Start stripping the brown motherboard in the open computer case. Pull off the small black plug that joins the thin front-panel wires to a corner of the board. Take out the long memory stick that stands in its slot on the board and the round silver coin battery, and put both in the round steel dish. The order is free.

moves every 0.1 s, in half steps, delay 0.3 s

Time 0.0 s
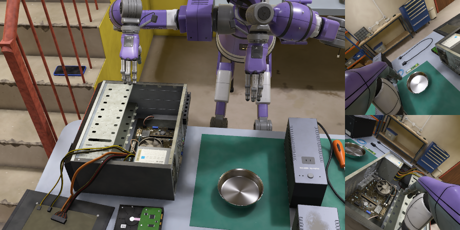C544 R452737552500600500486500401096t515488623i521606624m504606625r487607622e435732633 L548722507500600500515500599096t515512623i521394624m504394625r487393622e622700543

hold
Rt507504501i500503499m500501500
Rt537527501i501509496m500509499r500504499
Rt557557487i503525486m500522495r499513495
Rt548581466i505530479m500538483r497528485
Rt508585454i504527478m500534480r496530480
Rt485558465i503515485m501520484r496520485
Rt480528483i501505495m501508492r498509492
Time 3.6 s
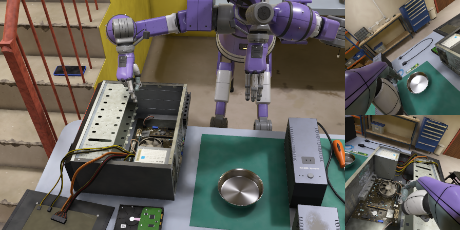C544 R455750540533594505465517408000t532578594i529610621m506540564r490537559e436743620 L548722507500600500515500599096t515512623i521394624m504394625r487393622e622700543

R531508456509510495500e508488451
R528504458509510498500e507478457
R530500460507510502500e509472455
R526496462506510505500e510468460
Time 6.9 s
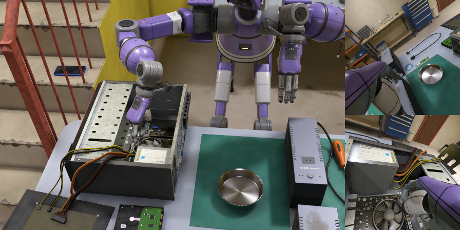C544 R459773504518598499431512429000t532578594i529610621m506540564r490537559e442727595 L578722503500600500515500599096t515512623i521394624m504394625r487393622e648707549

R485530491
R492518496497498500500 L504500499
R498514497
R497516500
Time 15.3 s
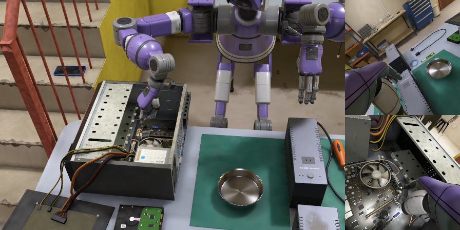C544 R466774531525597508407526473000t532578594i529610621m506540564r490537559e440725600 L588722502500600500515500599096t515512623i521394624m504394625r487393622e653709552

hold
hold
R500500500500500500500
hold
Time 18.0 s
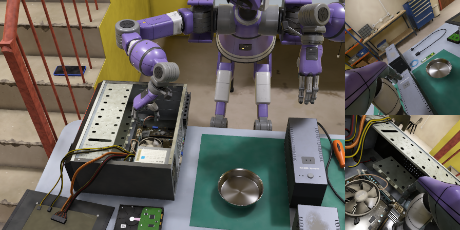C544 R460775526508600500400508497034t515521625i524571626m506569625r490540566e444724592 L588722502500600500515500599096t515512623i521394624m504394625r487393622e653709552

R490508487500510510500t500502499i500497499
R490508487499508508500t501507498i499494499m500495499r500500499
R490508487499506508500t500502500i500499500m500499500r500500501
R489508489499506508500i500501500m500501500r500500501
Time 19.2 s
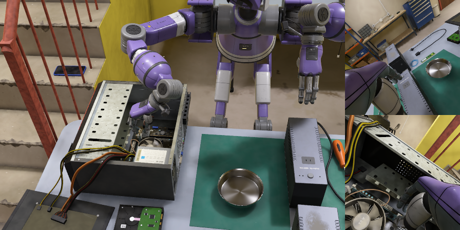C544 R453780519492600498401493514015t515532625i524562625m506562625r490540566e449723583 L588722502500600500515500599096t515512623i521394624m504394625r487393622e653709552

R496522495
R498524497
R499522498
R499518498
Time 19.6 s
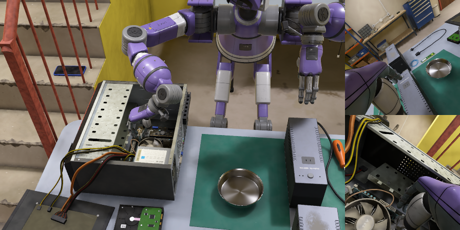C544 R452784517491600498401491515015t515532625i524562625m506562625r490540566e450725581 L588722502500600500515500599096t515512623i521394624m504394625r487393622e653709552

R500514500
R500510500t500504500i500498500m500497500
Rt500506500i500496500m500495500
R497502500t500506500m500495500
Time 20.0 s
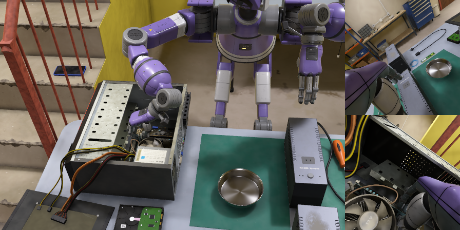C544 R452788517491600498401491515015t515532625i524562625m506562625r490540566e450727581 L588722502500600500515500599096t515512623i521394624m504394625r487393622e653709552

Rt500506500i500496500m500495500
Rt500505500i500496500m500495500
R498500501t500505500i500496501m500499500
Rt500502499i500499500m500499499
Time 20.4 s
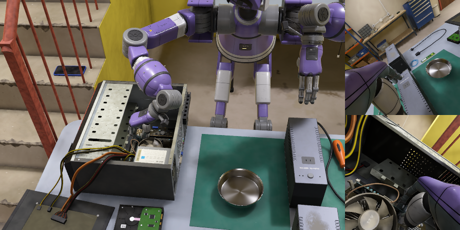C544 R451789517491600498401491515004t515538625i524558625m506557625r490540566e450727581 L588722502500600500515500599096t515512623i521394624m504394625r487393622e653709552

R500500500t501514495i499495498m499493497r500500499
Rt503525489i497490495m499488494r500500497
Rt504532483i497485493m499484491
Ri497486493r500500497
Rt504531484i497486493r500500497
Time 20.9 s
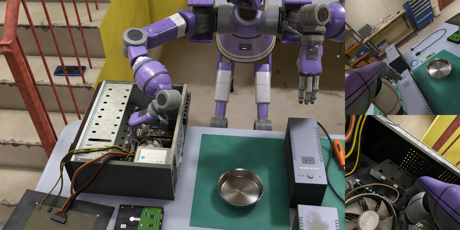C544 R451789517491600498401491515000t515541625i524555625m506555625r490540565e450727581 L588722502500600500515500599096t515512623i521394624m504394625r487393622e653709552

R500494503m504485492
R500490503r500500497
R500488503500502500500
R498484501r500501497
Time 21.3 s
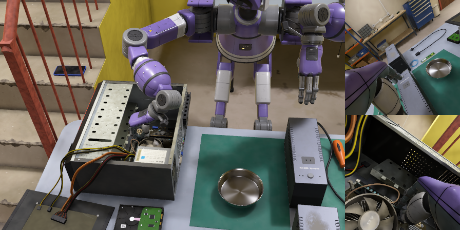C544 R451789516491600497401491514000t514542624i523554625m501554625r490540561e450727581 L588722501500600500515500599096t515512623i521394624m504394625r487393622e653709552

R498480501
R498476501
R500474503503502500500t504532484m503485491r500501499
R500486507506500498500
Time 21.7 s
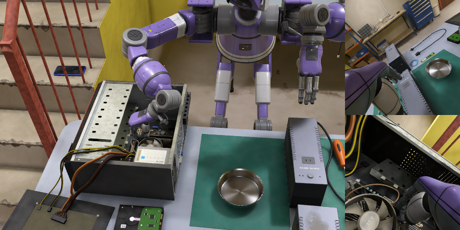C544 R451788517491600498401492515000t514542624i524554625m502554625r490541558e450727581 L588722501500600500515500599096t515512623i521394624m504394625r487393622e653709552

R501490512510500497500
R502486519512502496500t503531484i496484493r500501499
R505482529513504497500e499476506
R505482539513504497500e496470511
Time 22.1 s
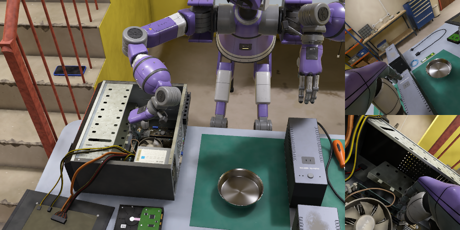C544 R451784518492600500401492515000t515543624i524555625m503554625r490542556e450725581 L588722501500600500515500599096t515512623i521394624m504394625r487393622e653709552

R508482550513504497500e492470519 Le499502498
R507482552510504497500e490472526
R510478553509502498500t501530484 Le502496503
R511476554509500498500
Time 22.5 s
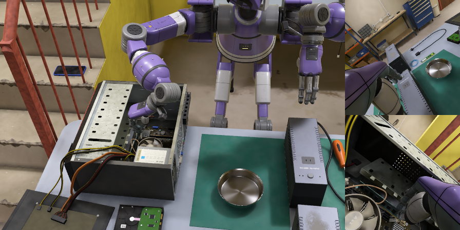C544 R452781525494599509402493516000t515543624i522556625m503553625r490543556e449720584 L588722502500600500515500599096t515512623i521394624m504394625r487393622e653709552

R512470551505498496500
R514464547499496496500e482488539
R516452531494494495500e486476538
R517444515488494494500e492476532
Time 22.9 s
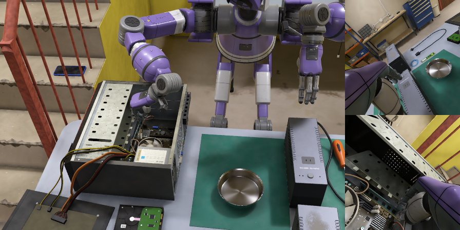C544 R454776536496599515402493517000t515543624i522556625m503553625r490543556e446717590 L588722502500600500515500599096t515512623i521394624m504394625r487393622e653709553

R514452502488494494500e496482521
R510466497491496495500e498486514 L500500500
R506480495495498496500e499494506
Rt500530484i498482492e498498504
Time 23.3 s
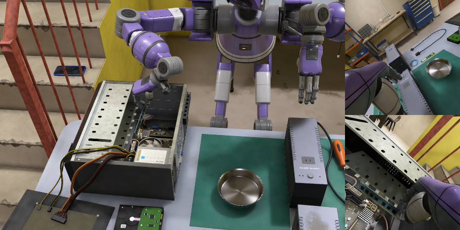C544 R458766541499600508401498513000t515543624i522556625m503553625r490543556e444713597 L588722502500600500515500599096t515512623i521394624m504394625r487393622e653709553

hold
hold
R501490494500496500500
R505476486498490501500
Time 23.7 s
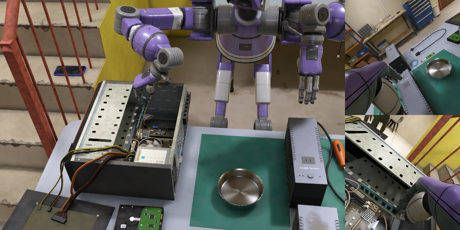C544 R459763540501600505401500512000t515543624i523556625m503554625r490543556e444712598 L588722502500600500515500599096t515512623i521394624m504394625r487393622e653709553

R508454474496484501500
R512438463494476499500
R518426448493470500500
R524426436494464502500
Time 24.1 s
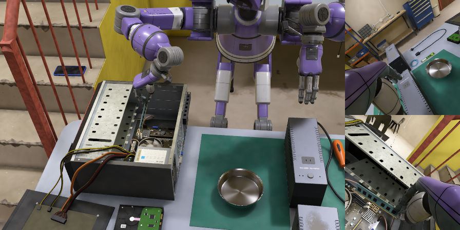C544 R459761539500600505400500509000t514542624i524555625m503554625r490543556e444711598 L588722502500600500515500599096t515512623i521394624m504394625r487393622e653709553

R533436424495462504500e533462467
R535450418495462504500e536466462
R541462413496462505500e540472457
R546472412496462505500
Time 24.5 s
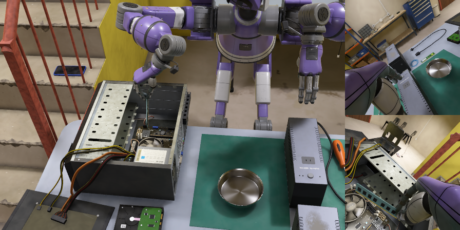C544 R463747529499600501401499488000t514542624i524555625m503554625r490543556e447706594 L588722502500600500515500599096t515512623i521394624m504394625r487393622e653709553

R556480412496462505500
R565488414495464506500t499530484i496483492m502485492
R577496420493466508500
R587504426492468509500e549512445
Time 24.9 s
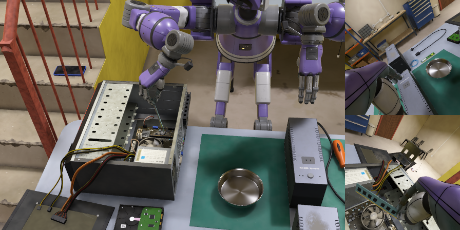C544 R472737509496600498409496459000t514542624i524555625m503554625r490543556e458699583 L588722502500600500515500599096t515512623i521394624m504394625r487393622e653709553

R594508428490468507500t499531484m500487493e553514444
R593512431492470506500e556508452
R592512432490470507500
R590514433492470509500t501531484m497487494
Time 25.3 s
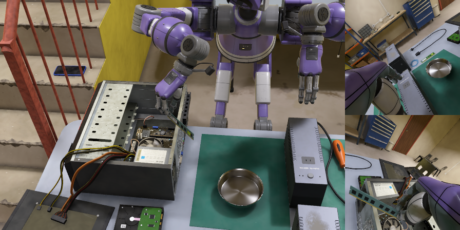C544 R488736493491599493422489439000t514542624i525553624m506555625r490543556e469700571 L588722502500600500515500599096t515512623i521394624m504394625r487393622e653709553

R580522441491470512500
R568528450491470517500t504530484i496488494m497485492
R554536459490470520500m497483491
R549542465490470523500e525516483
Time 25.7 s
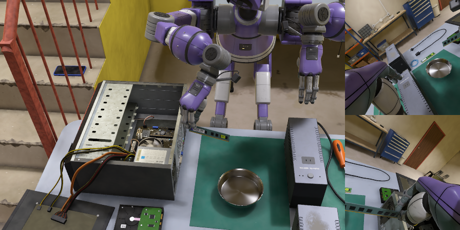C544 R506739479487598486437481425000t511543624i524551623m508557626r490543556e481702562 L588722502500600500515500599096t515512623i521394624m504394625r487393622e653709553

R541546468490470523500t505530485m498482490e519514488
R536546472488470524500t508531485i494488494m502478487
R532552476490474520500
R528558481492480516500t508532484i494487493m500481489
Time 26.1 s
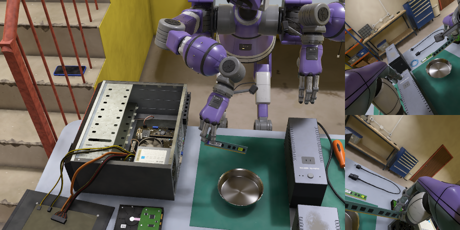C544 R517746470477594477458468415000t509542624i526550623m501556626r490543556e487705558 L588722502500600500515500599096t515512623i521394624m504394625r487393622e653709553

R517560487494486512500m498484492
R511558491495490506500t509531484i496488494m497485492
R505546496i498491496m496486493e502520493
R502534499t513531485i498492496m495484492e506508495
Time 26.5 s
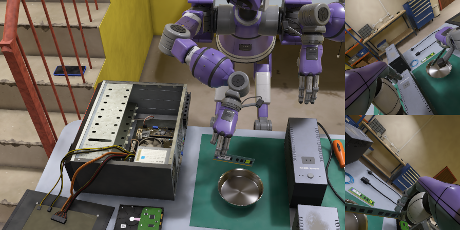C544 R523757465469589467478459412000t510542624i523550623m509556626r490543556e490711555 L588722502500600500515500599096t515512623i521394624m504394625r487393622e653709553

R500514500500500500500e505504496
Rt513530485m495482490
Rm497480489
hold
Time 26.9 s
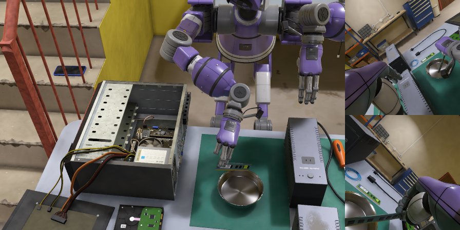C544 R524765464468588464482457412000t509544623i522550623m509558626r490543556e490714554 L588722502500600500515500599096t515512623i521394624m504394625r487393622e653709553

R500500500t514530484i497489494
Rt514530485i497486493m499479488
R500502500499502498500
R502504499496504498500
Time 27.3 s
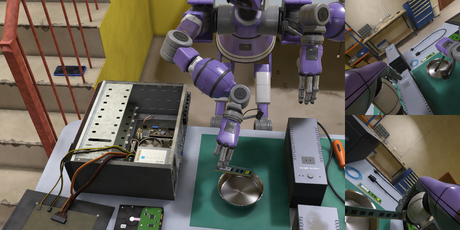C544 R524765464468588464482457412000t510544623i523553624m504557626r490543556e490714554 L588722502500600500515500599096t515512623i521394624m504394625r487393622e653709553

R503508498490506497500m498482489
R505514496485510497500
R506520495481514495500t513530484i496484492
R510524493475518494500m500481489
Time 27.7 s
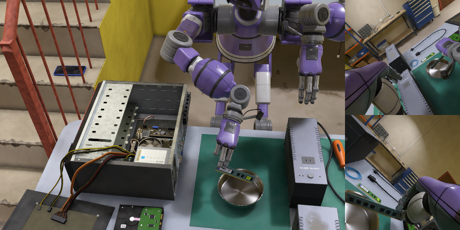C544 R524766464468588464480456412000t512543624i523554625m508556626r490543556e490715554 L588722502500600500515500599096t515512623i521394624m504394625r487393622e653709553

R508526491473520491500i499485493
R510528493473518491500t512532483i504488495m500485491
R508528494475516491500i502487495m499486492
R508528494481512492500i499484492e528532491
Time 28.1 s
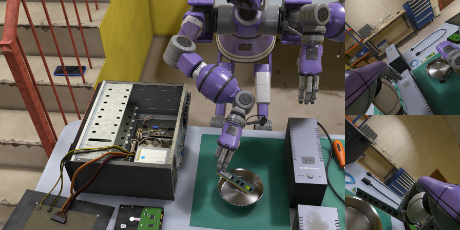C544 R525770462467582454469444423000t513542624i517555624m505553624r490543556e495722551 L588722502500600500515500599096t515512623i521394624m504394625r487393622e653709553

R505530496487508493500t508531484i498482492e521524494
R503528498492504493500
R500526500497502492500i493481491
R500518500498502494500t505532483i490482490m500484491
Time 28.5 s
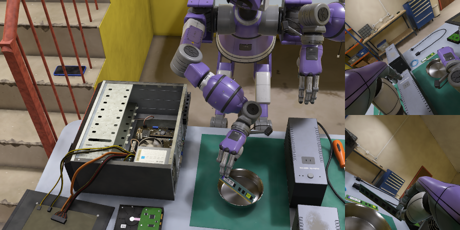C544 R527775460467577445457436436000t516542624i524555625m506554625r490543556e500728550 L588722502500600500515500599096t515512623i521394624m504394625r487393622e653709553

R498514501499500496500
R500510500499500496500i494482491
Rt503517493i498491496m502492495
Rt501500500i501500500m501501500
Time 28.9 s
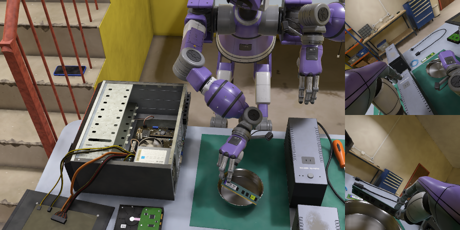C544 R527780460470577443453436439000t517542625i524554625m504553624r490543556e500732550 L588722502500600500515500599096t515512623i521394624m504394625r487393622e653709553

Rt500499500i501501500m501502501
Rt500499500i501501500m500503501
Rt500499500i501501500m500503500
Rt500498500i501502500m499503500
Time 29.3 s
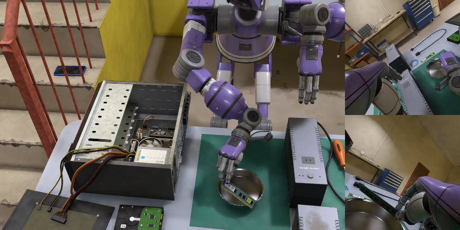C544 R527781460471577443452437439000t517540625i525556625m504553624r490543556e500732550 L588722502500600500515500599096t515512623i521394624m504394625r487393622e653709553

Rt499491499i500508500m500509500r500499504
Rt499488499i499511500m501511500r500499505
Rt499491499i498507500m502508500r500499506
Rr500499505
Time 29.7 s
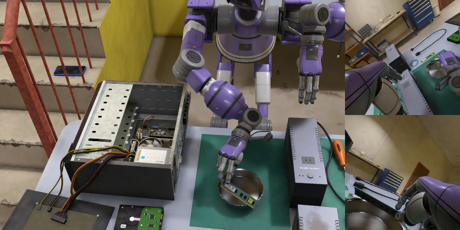C544 R527781460471577443452437439005t517537625i526558625m504557625r490543556e500732550 L588722502500600500515500599096t515512623i521394624m504394625r487393622e653709553

Rt499499500r500499505
Rm501500500
Rr500499502
hold
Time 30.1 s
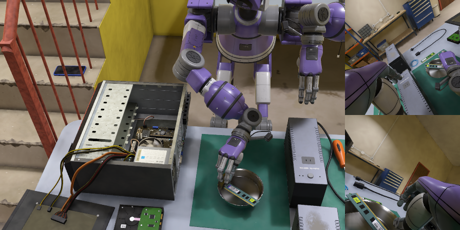C544 R527781460471577443452437439025t516527624i524566625m506567625r490541563e500732550 L588722502500600500515500599096t515512623i521394624m504394625r487393622e653709553

hold
R500494503
R502488506
R506476511
R508464514
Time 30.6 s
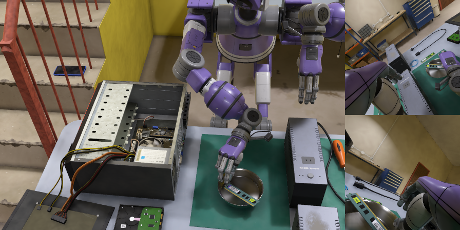C544 R527781461471577443452437439025t515527624i524566625m506567625r490540566e500732550 L588722502500600500515500599096t515512623i521394624m504394625r487393622e653709553

R508448514e491464505
R507436512e492454506
R505424509e490452507
R502424506e489458509
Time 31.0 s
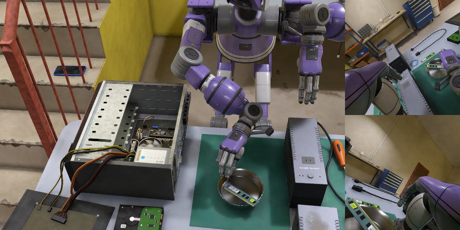C544 R528774463471577443452437439025t515527624i524566625m506567625r490540566e498727550 L588722502500600500515500599096t515512623i521394624m504394625r487393622e653709553

R501440504e493464508
R502456503
R501480502
hold
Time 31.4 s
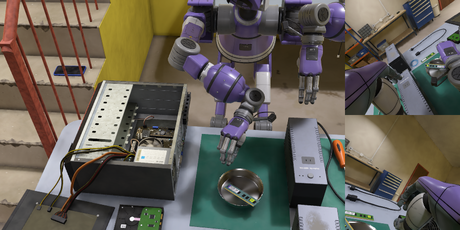C544 R529759465471577443452437439025t515527624i524566625m506567625r490540566e496718552 L588722502500600500515500599096t515512623i521394624m504394625r487393622e653709553

hold
hold
Ri500501500
Rt500496501i500506502m500496498
